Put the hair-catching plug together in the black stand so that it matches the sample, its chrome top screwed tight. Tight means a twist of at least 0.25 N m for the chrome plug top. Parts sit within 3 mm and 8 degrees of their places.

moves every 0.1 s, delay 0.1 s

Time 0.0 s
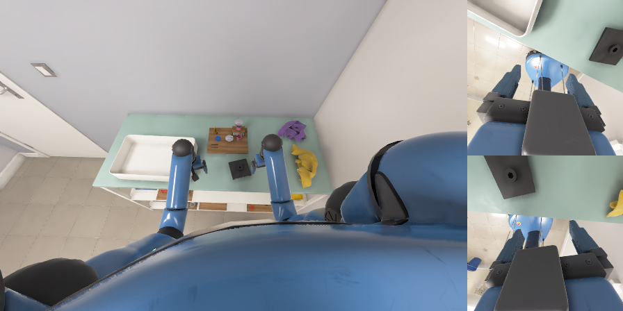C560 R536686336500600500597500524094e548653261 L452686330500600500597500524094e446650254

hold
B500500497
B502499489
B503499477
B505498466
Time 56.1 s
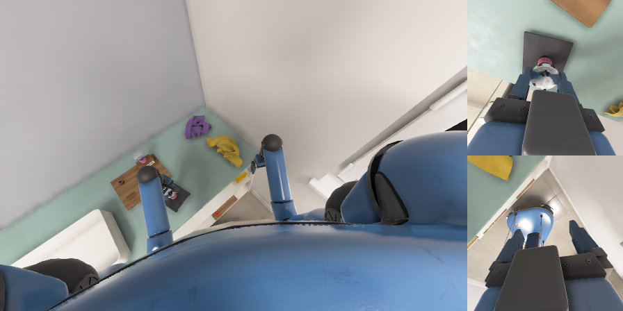C560 R536686336500600500597500524094e548653261 L418701310501600500565499576054e444653234

L499501500500551500500
L499501500500550500500
L499501500500550501500
L499501500500551501500
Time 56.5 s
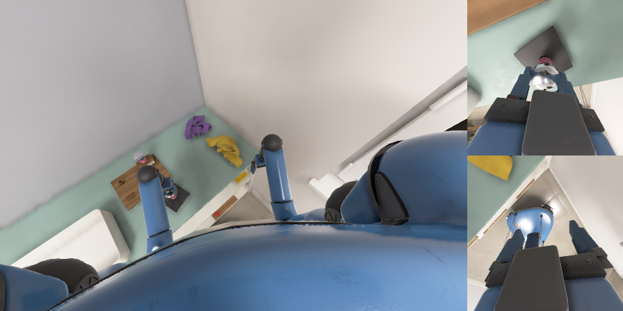C560 R536686336500600500597500524094e548653261 L418701310501600499600499509054e443653235

L499501500500551501500
L499501500501551501500
L499501500501550501500
L499501500501550501500
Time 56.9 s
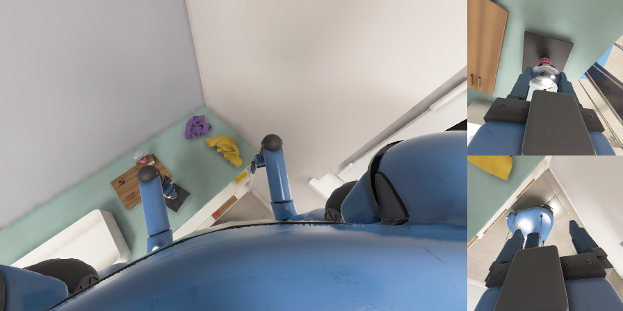C560 R536686336500600500597500524094e548653261 L418701309501600499583499444054e443653235

L499501500501551501500
L499501501501551500500
L499501501501551500500
L499501501501551500500
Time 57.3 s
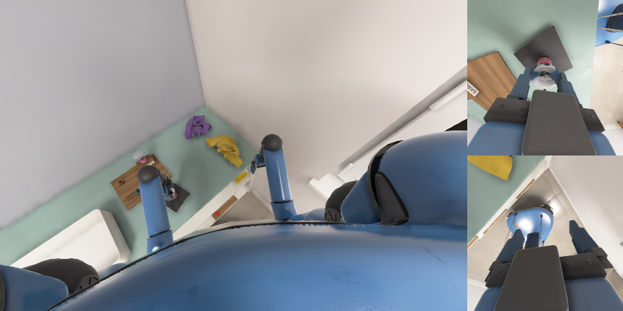C560 R536686336500600500597500524094e548653261 L418701309500600499510499401054e443653235

L499501501501551501500
L500501501501547500500
L500501501501530500500
L499501501501512500500
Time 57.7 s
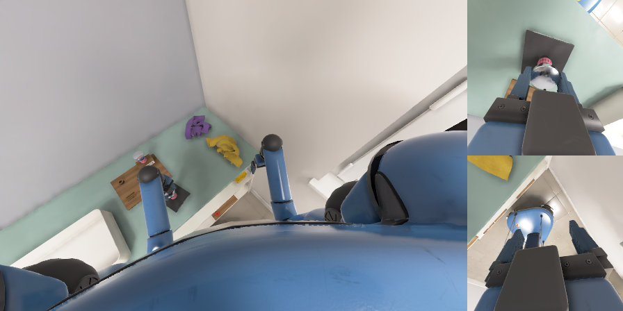C560 R536686336500600500597500524094e548653261 L418701309500600499453499412054e443653235

hold
hold
L500501501501487500500
L500501501501474500524
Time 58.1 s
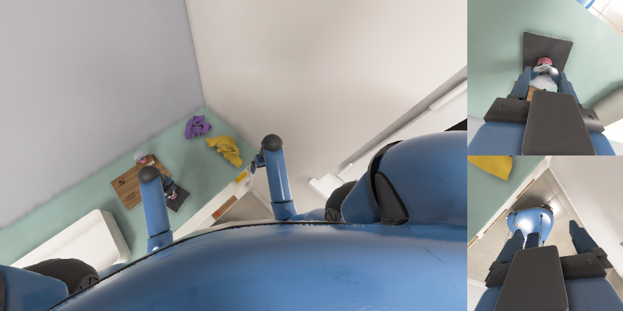C560 R536686336500600500597500524094e548653261 L418701309499600499456499410054e443653235

L499501501501481500500
L499501501501493500500
hold
L500500500
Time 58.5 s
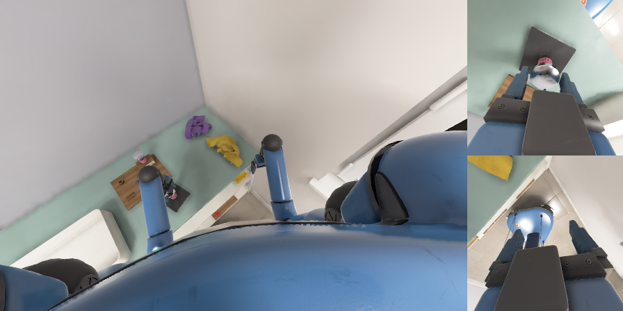C560 R536686336500600500597500524094e548653261 L418701310499600500472500404078e444653234

hold
L501497499
L500486499
L497475500
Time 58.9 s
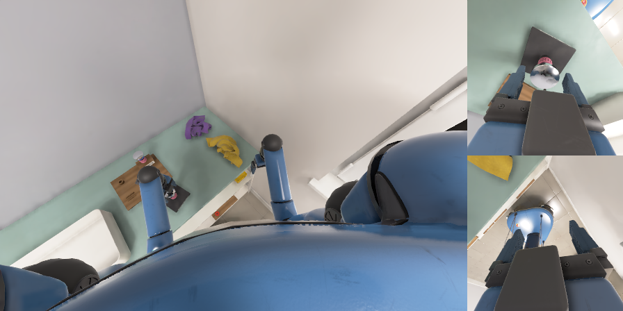C560 R536686336500600500597500524094e548653261 L418699309499600500472500404078e444653234

L481475500
L464481499
L461490499
L468496499
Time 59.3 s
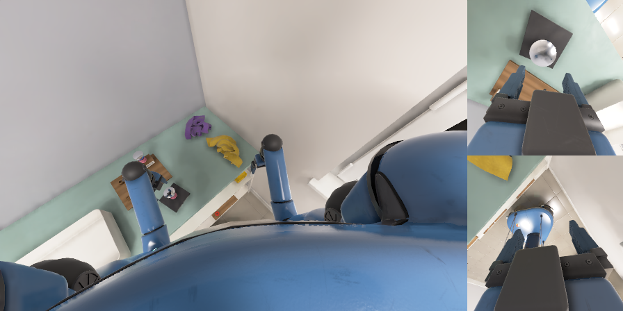C560 R536686336500600500597500524094e548653261 L406690309500600501472500404078e440652240

L482499499
L494500499
hold
hold
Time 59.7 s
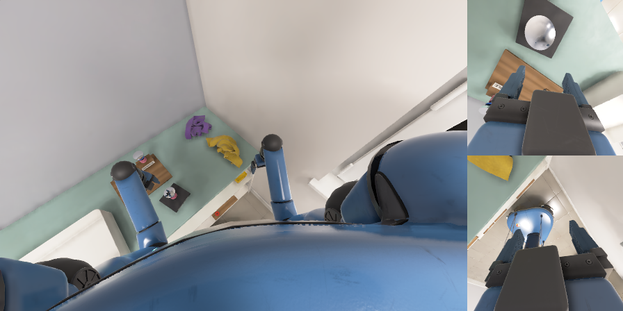C560 R536686336500600500597500524094e549653261 L401690309500600500472500404078e439652241

hold
hold
hold
hold
